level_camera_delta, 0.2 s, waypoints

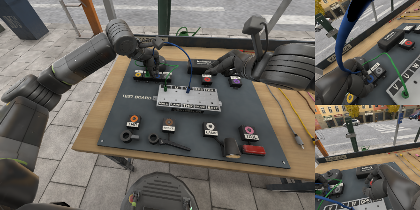R 181 287 352, -57 74 36, 53 -1 85, 2, tips 15 34 125, 16 59 125, 6 43 75, -10 40 67, -21 39 60. L -15 361 423, 19 98 -10, -38 -2 -93, 7, tips 15 -29 124, 16 -56 123, 6 -45 77, -10 -40 68, -21 -39 59. Base. Camera 418, -2 82 57, 100 2 0

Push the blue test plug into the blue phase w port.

R500500501500500500501t500500499i500500500m500500500r500499499l500500500 L503505497500499500518t500500500i492460501m499504494r501500498l500501500 B500500500
